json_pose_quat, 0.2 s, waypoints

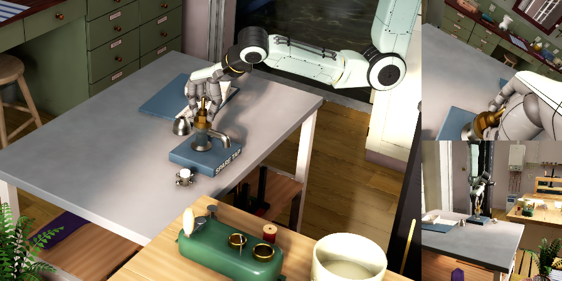R 426 301 130, 0 6 -100, 100 -10 0, 12, tips 13 36 147, 21 81 149, 8 54 76, -13 51 67. Base. Camera -597 1517 1029, 54 -66 -52, -76 -65 5
{"arm": {"position": [0.426, 0.301, 0.130], "rotation": [0.022, -0.741, -0.671, -0.022], "gripper": 0.012, "thumb": [0.013, 0.036, 0.147], "index": [0.021, 0.081, 0.149], "middle": [0.008, 0.054, 0.076], "ring": [-0.013, 0.051, 0.067]}, "base": [0.000, 0.000, 0.000]}

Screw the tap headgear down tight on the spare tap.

{"arm": {"position": [0.429, 0.299, 0.130], "rotation": [0.021, -0.781, -0.624, -0.023], "gripper": 0.000, "thumb": [0.029, 0.089, 0.119], "index": [0.032, 0.027, 0.119], "ring": [-0.014, 0.052, 0.067]}}
